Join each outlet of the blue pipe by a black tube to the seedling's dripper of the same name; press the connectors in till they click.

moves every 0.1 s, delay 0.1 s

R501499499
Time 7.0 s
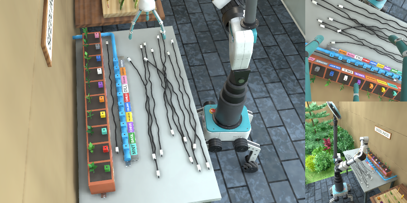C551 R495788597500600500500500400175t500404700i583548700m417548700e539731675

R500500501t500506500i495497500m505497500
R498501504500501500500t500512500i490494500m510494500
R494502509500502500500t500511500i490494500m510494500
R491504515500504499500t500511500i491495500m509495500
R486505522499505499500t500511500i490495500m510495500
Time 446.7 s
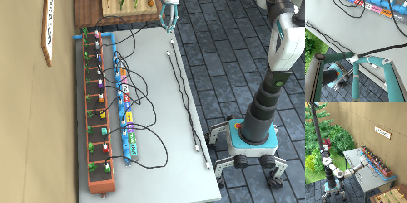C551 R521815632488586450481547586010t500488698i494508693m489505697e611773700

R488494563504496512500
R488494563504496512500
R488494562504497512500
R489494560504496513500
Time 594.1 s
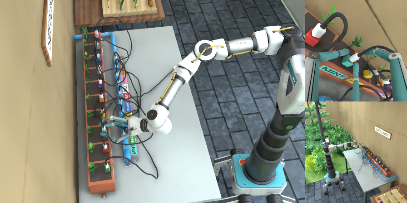C551 R444836483409536519504461592038t500473700i521512700m479512700e558765532

R503496499480508504500t500502500e500496498
R505495498486506503500t500502500i502500500
R509494498i499500500
R515491496i496500500
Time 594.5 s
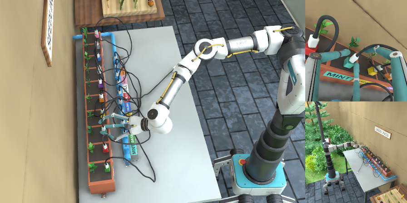C551 R445835483409536519513483598039t500476700i527511700m480513700e558763533

R521487495t500503500i495501500m502497500
R526481494500500499500t500504500i493499499m503498500
R530477493500501498500t500504499i493498498m504497499
R532470492499501495500t500514496i481490494m517490494
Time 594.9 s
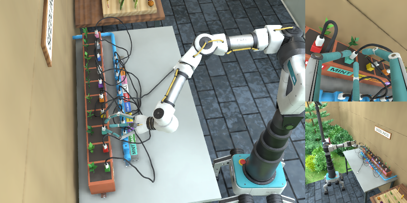C551 R452830482409537518513484598030t500480700i520511700m482510700e557759535

R535466491499500493500t500499500i498499500m501500500
R539463492498500492500m495503502
R544464493498500492500t500493502
R550469494498501491500
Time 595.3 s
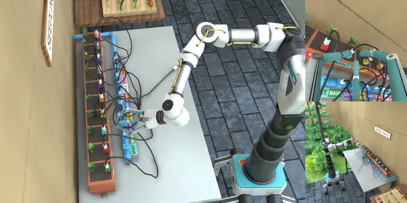C551 R465819479412544518512485598024t500481699i516509699m484509699e557748540

R556473494499501491500
R559478495499500491500
R558481495499500492500
R547486497499500494500
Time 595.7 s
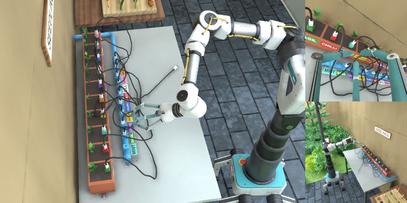C551 R485810477417554517510486598026t500480700i517510699m483510700e559737546

R534490497499501496500
R519495498
hold
R503499499501500499500
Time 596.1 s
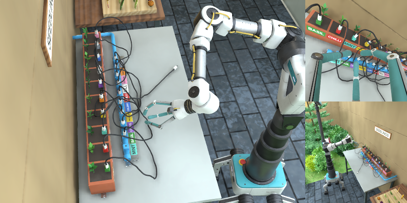C551 R496808477420558516510486599026t500480700i517510699m483510700e560733548

hold
hold
B501498500
B506492500
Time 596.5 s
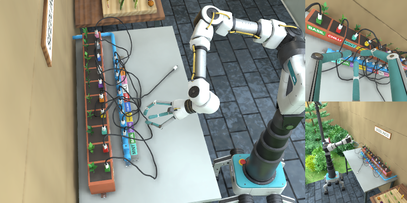C551 R496807477420558517510486598026t500480700i517510699m483510700e560733548

B515480500
R499500502 B524470500
B527465500
B524469499
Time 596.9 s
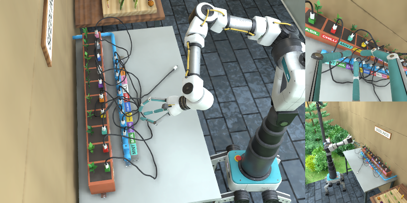C551 R489808484420558517510485598026t500480700i517510699m483510700e554733555

B515481499
hold
hold
hold
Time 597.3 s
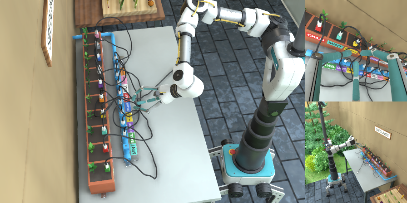C551 R483807496421559516510486599026t500480700i517510699m483510700e547733565

hold
hold
hold
hold
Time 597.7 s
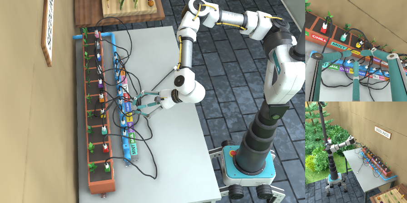C551 R484808491421558517510485598026t500480700i517510699m483510700e548733562

hold
hold
hold
hold
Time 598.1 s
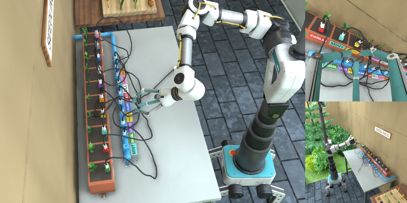C551 R483807493420558517510486598026t500480700i517510699m483510700e548733564

R505500505501498498500
R510500513501496496500
R519500525502493493500
R527501536503491490500
